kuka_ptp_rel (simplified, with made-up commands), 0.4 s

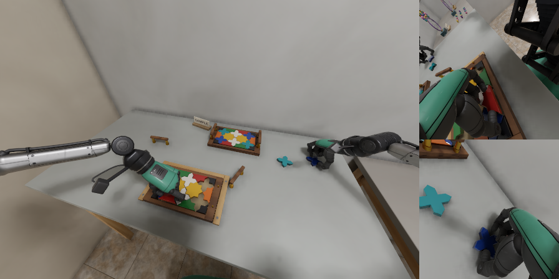R joints 70 70 -74 88 76 -41 8, 579 -382 8, 1 -1 -100, 98 22 0, 24, tips 17 20 107, 16 74 107, 6 44 74, -10 40 66, -21 39 59. L joints 97 72 -108 121 115 -54 -67, 356 169 22, 0 0 -100, 20 98 0, 25, tips 16 -20 107, 16 -74 108, 7 -45 63, -10 -42 56, -22 -42 51. Torso joints 228. Base. Head 6 33. Camera 151 9 467, 75 9 -66, 10 -99 -1

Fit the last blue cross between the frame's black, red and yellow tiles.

R: PTP_REL {A1 -0.43, A2 -0.30, A3 -0.11, A4 -0.44, A5 0.29, A6 0.57, A7 -0.78}
R: GRIP(14.8)
R: SET_thumb({thumb_x 0.0, thumb_y 6.1, thumb_z -0.1})
R: SET_index({index_x 1.7, index_y -8.4, index_z 1.0})
L: PTP_REL {A1 -0.58, A2 -0.38, A3 -0.14, A4 -0.56, A5 -0.12, A6 0.45, A7 -0.45}
L: GRIP(21.7)
L: SET_thumb({thumb_x -0.1, thumb_y 10.7, thumb_z 2.3})
L: SET_index({index_x -1.9, index_y -7.2, index_z 2.8})
